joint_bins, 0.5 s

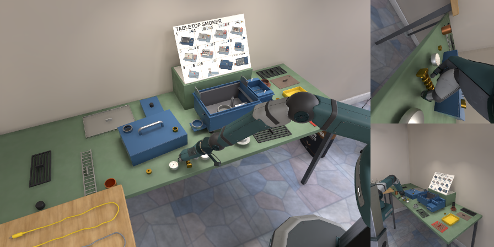R joints -4 73 68 -6 -43, 792 42 19, 30 -39 -87, 80 60 0, 29, tips 15 17 124, 15 77 125, 6 44 74. Torso joints 650. Base. Camera 464 703 960, 32 -65 -69, -91 -42 -3

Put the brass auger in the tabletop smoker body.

128 128 128 128 128 51 128 134 128 128 122 128 128 128 128 128 128 128 128
